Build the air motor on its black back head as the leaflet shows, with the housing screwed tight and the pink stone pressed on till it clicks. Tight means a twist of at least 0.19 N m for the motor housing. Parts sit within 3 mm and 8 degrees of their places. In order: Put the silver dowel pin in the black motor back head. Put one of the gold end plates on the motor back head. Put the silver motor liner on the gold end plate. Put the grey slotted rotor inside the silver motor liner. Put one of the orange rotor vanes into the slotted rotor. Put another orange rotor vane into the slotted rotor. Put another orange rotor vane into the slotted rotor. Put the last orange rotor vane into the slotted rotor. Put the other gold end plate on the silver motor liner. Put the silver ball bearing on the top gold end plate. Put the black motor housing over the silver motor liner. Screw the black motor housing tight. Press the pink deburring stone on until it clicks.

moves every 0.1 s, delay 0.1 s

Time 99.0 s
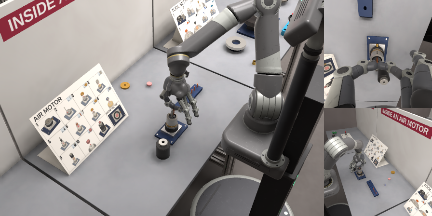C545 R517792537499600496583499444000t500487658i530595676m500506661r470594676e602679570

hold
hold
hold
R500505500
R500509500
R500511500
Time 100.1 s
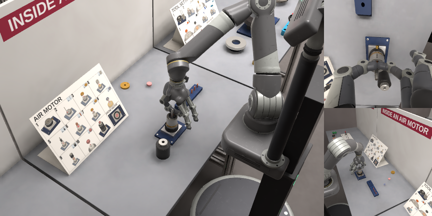C545 R517799537499600496583499444000t500487658i530595676m500506661r470594676e598681572

hold
R500499500t500504497m500495497
Rt500501499m500498499
R500499500t500499500m500501500
R500497501t500498500m500502500
R501490503t500496500m500504500
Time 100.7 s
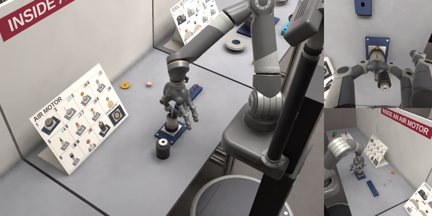C545 R517799537499600496583499444000t500487658i530595676m500506661r470594676e598680571

R504483508t500492500i500509496m500510500r500509496
R510482523t500494500i500519490m500510500r500519490
R516486538501500499500i500523486r500518490
R520494547t500499500i500518487m500503500r500516490
R520501548i500511492r500513491
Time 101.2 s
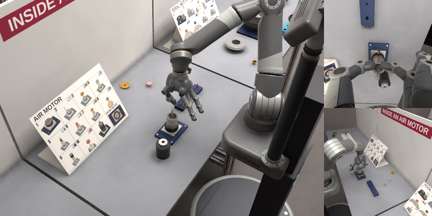C545 R523791549499600497583499444014t500480658i530614666m500517661r470611667e612680571

R520505548i500507494r500511492
R520508549502500499500i500505496
R520512548r500503497
R520515547
R519518546
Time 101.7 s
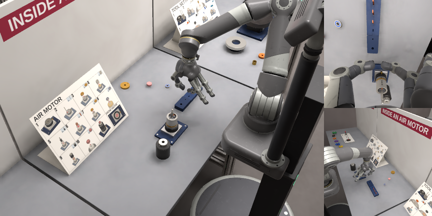C545 R534796576499600498583499444014t500480658i530625657m500517661r470623659e624684574

R519521544502501500500r500504497
R515524537
R512525528502500499500r500503497
R507521517r500501499
R503515507
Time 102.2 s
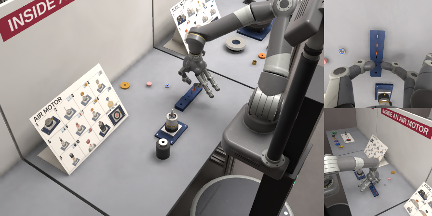C545 R542807595500600499583500444014t500480658i530625657m500517661r470625657e627690579

R501507501
R500502500
hold
hold
R500507500e500506505
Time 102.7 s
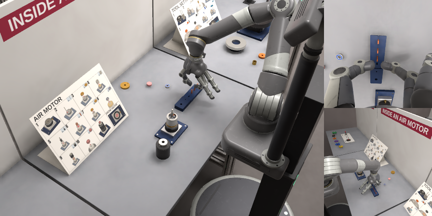C545 R543811597500600500583500444014t500480658i530625657m500517661r470625657e626691581

R500514500
R500515500
R499512500
R500507499
hold
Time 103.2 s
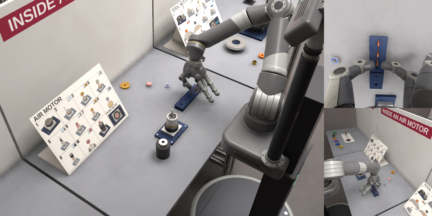C545 R542817597500600500583500444014t500480658i530625657m500517661r470625657e625695584

hold
R500500500
hold
hold
hold
R500500501
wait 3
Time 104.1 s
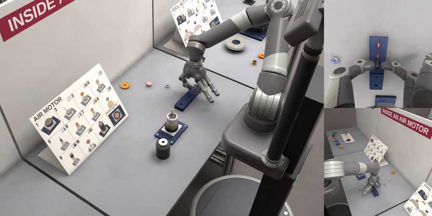C545 R543817597500600500583500444014t500480658i530625657m500517661r470625657e625695584

R500500499t500505500m500494500
hold
Rt500505500
Rt500504500m500494499
Rt500504500m500494500
Rt500504500m500495500
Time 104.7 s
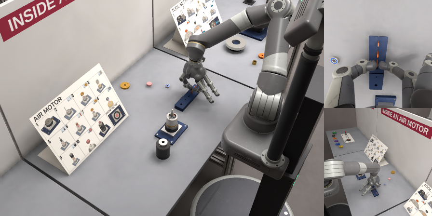C545 R543817597500600500583500444000t500486658i530625657m500509660r470625657e625695584

Rt500504500
Rt500500499m500498498r500499501
Rt500502498i500497502m500495496r500495504
Ri500495505r500493506
Rt500503498i500494505m500495498r500493506
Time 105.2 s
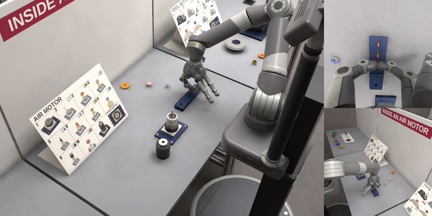C545 R543817597500600500583500444000t500488658i530622660m500507659r470621660e625695584

R500499500i500492506r500492506
R500496500t500503498i500492506m500494498r500492506
R499491499500501500500t500504498i500492506m500494497r500492506
R499484499500504500500i500492505m500493496r500492505
R498477494500512500500t500505497i500492505r500492505
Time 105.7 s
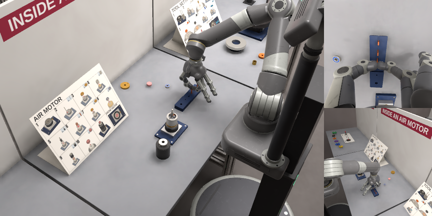C545 R542813597500600500581500442000t500488658i530611668m500507660r470610669e625692582

R495470484500522500500i500492505r500493504e501482483
R491466474500526500500i500492505r500492504
R488466468499525500500i500492504r500493504
R486468464499522500500i500495502r500494503
R486470462499521499500i500497501r500495502
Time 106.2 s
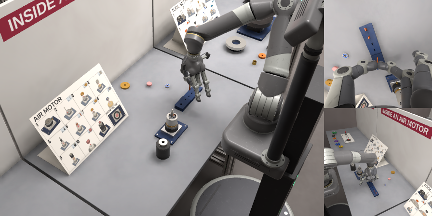C545 R537795583500600500549501413000t500488658i530598675m500507660r470599675e624680570

R485472461499520499500i500496501
R484474459499519500500
R485475458499519500500
R485477457499519500500
R483479456499520500500
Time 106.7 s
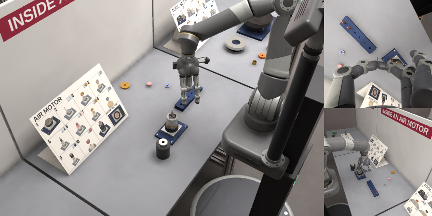C545 R529781560500600500512500401000t500488658i530594676m500507660r470595676e618670555

R483481456499521500500
R483485455499523500500
R483490454499527501500
R484500460499529501500
R488512470499530500500e478489466
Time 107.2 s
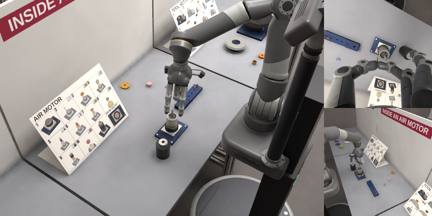C545 R520775536500600501465500406000t500488658i530594676m500507660r470595676e608663539

R493519482499524500500e480492469
R497521493499512501500e484495474
R499521499
R499518501499501501500
R499515501499500501500
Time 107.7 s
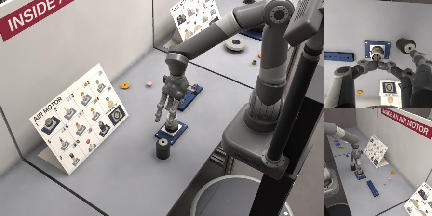C545 R518786531500600500444500417000t500488658i530594676m500507660r470595676e599660527

R500510501
hold
hold
R500501500501500501500
R500503500502500502500
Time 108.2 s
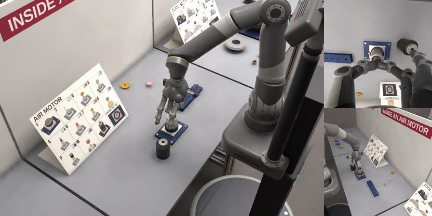C545 R518789531499600500444499417000t500488658i530594676m500507660r470595676e598661529

R500504500503500502500
R500505500504499502500
R500504500503499502500
R500503500
R500503500501500501500
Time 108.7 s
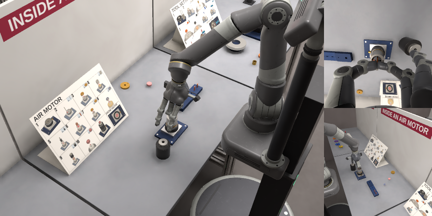C545 R518791531496600505445501417000t500488658i530594676m500507660r470595676e598660525

R500505500
R500505499
R499504500
hold
hold
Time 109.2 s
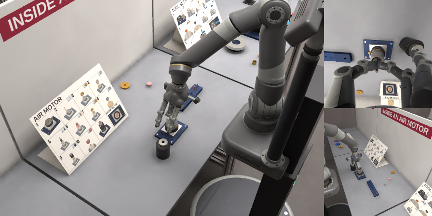C545 R518793531495600505445502417000t500488658i530594676m500507660r470595676e597660527

hold
R500504500
R500509500
R500512500
R500512500
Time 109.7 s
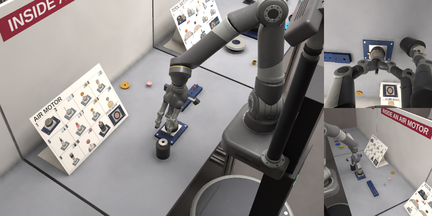C545 R518796531496600505445502417000t500488658i530594676m500507660r470595676e595661531

R500510500
R500508500
R500505500
hold
hold
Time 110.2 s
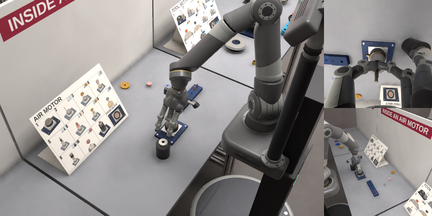C545 R518800531495600505445502417000t500488658i530594676m500507660r470595676e592663535

R500499500t500504498m500494497r500499500
R500498500t500501499m500498499r500499500
Rt500499500m500501500r500501500
R500497500500501500500t500498500m500502500r500501500
R500488500500502500500t500496500m500504500
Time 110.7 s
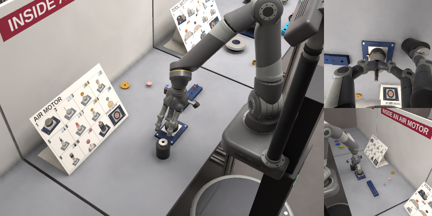C545 R518799531495600505444502417000t500487658i530594676m500507660r470596676e593662534

R500480501500504500500t500492500i500511495m500510500r500511495
R502478502500505499500t500494500i500520489r500517491e511493465
R502480503499505499500r500520488e507494452
R501481503499506499500i500515490r500517487e502496442
R501481502500506500500i500511492e499500444
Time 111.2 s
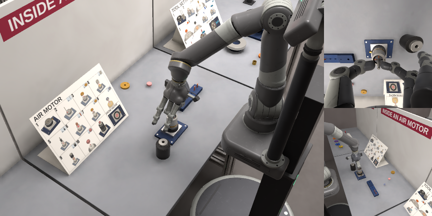C545 R518788532496600505437502423013t500480658i530614665m500517660r470616664e597659510

R501481502500505500500i500509493r500508493e501502456
R503474508499509500500i500507495r500505496
R507464519499517499500e509503474
R512463530499522499500i500502498e510501493
R517473541499525499500e506498509
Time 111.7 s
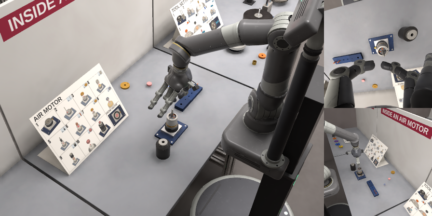C545 R521772540497600505420500440014t500480658i530624657m500517660r470624657e601661492

R519489549499525499500e498497519
R519503551499524498500e493497528
R519514551499523499500
R519521549499521499500
R519526547500520499500
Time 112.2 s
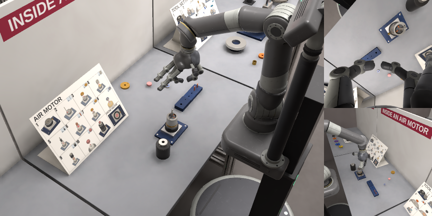C545 R531774566500600502402500481014t500480658i530624657m500517660r470624657e599659509

R517530545501519500500
R516533542500519500500
R516535541500519500500
R515538540501520500500
R514540536501521500500
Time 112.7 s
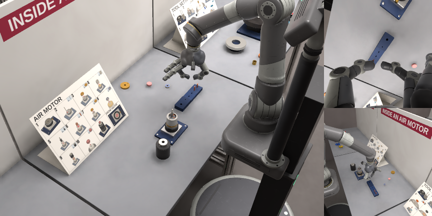C545 R540792590501600501402501518014t500480658i530624657m500517660r470624657e600663539

R512540531500522501500
R510539526500523501500
R508532518501520501500
R504522509501514501500e498509517
R501512502501509500500e499505510
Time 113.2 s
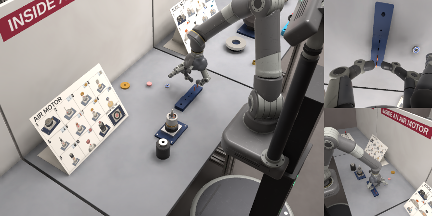C545 R544809601500600499414500551014t500480658i530624657m500517660r470624657e598670555

hold
hold
hold
hold
R500508500
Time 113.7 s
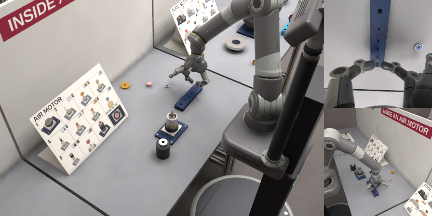C545 R545811602500600500417500556014t500480658i530624657m500517660r470624657e598671558

R500515500
R500515500
R500512500
R500507500
hold
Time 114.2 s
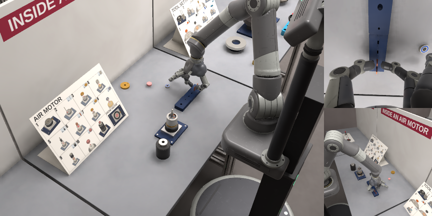C545 R545817602500600500417500556014t500480658i530624657m500517660r470624657e596674562

hold
hold
Rt500505500m500495500
hold
Rt500505500m500495500
Rt500504500m500495500
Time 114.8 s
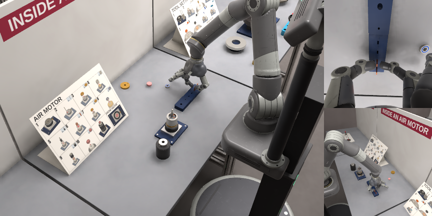C545 R545817602500600500417500556006t500484658i530624657m500513660r470624657e596674562

Rt500504500m500495500
Rt500504500m500495500
Rt500504500
Rt500500499m500499499
Rt500501498i500498502m500496497r500498502
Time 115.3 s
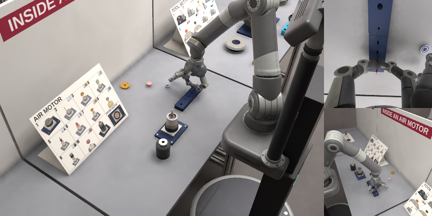C545 R545817602500600500417500556000t500488658i530624657m500509661r470624657e596674562

Ri500495504m500495497r500493506
Rt500502498i500494505r500493506
Rt500502499i500493506r500492506
Rt500503499i500493505m500496498r500492506
Ri500492506m500495498r500492506
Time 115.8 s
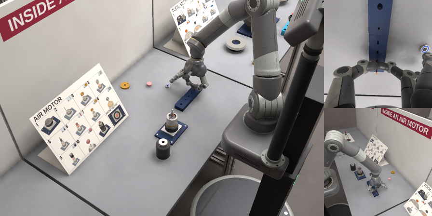C545 R545817602500600500417500556000t500488657i530617663m500507659r470615665e596674562

Rt500504498i500492505m500494497r500492505
R500499499i500492505r500492505
R500496499i500492505m500493497r500492505
R500490500500501500500i500492505r500492505
R500484500500505500500t500505498i500492504r500493504
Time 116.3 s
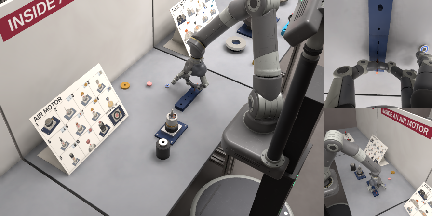C545 R544815602500600500417500556000t500487658i530605671m500507660r470603673e597673561

R497477493500512500500i500492504r500496502
R492470483500521500500i500493504r500498501
R487466474500526500500m500493496r500498501
R483467468500526500500
R481470464500523500500
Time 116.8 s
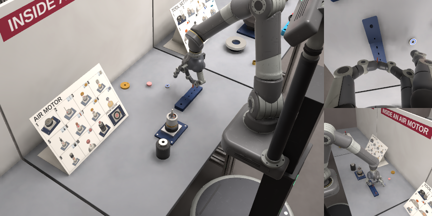C545 R539799591500600501445499583000t500488658i530596676m500507660r470598675e596665543

R480473462499521500500
R480475461499520500500
R480476460499519500500
R479477459499519500500
R478479458499519500500
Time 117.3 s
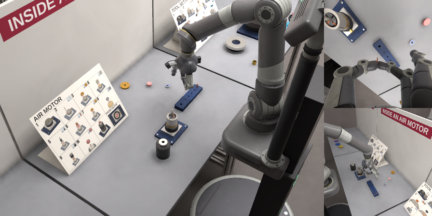C545 R528785569500600501481499598000t500488658i530595676m500507660r470598675e596660524

R478481458499519500500
R478483458500520500500
R477486457500523500500
R477489456499527500500
R480497462499529500500
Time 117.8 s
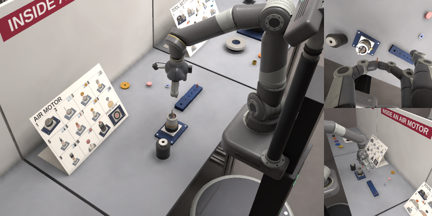C545 R516776545501600501525498597000t500488658i530595676m500507660r470598675e597659515

R485507471499529500500
R490517483499524501500
R496524493499513501500
R499524499e490504519
R500519500500501500500
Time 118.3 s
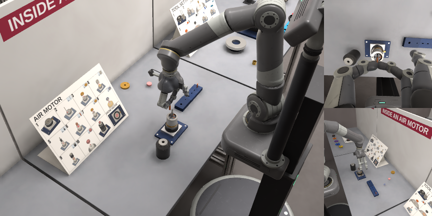C545 R511785536501600500556499583000t500488658i530595676m500507660r470598675e591661523

R501512501
hold
hold
hold
hold
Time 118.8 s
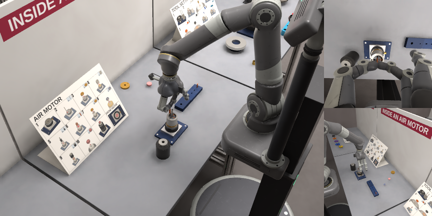C545 R511788537501600500556499583000t500488658i530595676m500507660r470598675e590661525

R500503500499500500500
R500505500498500499500
R501505501498500498500
R501505501
R500505500499501500500
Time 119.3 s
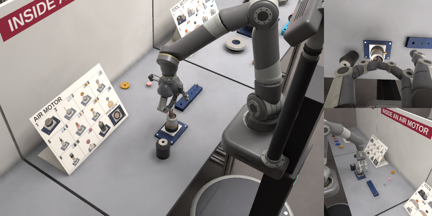C545 R512791537503600498556500583000t500488658i530595676m500507660r470598675e588662528

R500504500
R500504501500500500500
R500504500
R500503500
hold
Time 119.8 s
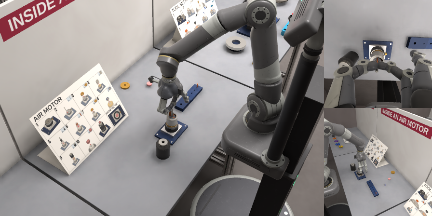C545 R511793537503600498557500582000t500488658i530595676m500507660r470598675e587663530

hold
hold
R500504499
R500509499
R500512500
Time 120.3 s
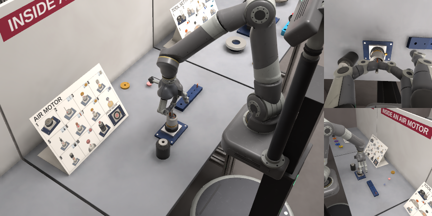C545 R511795537503600498557500582000t500488658i530595676m500507660r470598675e586663531

R501512500
R501510500
R500507500
R500504500
hold
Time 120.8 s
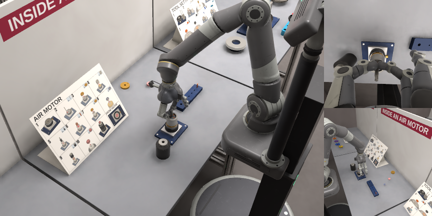C545 R512800537503600498557500582000t500488658i530595676m500507660r470598675e583665534

R500500500
hold
Rt500504498m500495497r500499500
Rt500501499m500498499
R500499500t500499500m500501500r500501500
R500498500t500497500m500502500r500501500
R500497500t500496500m500504500
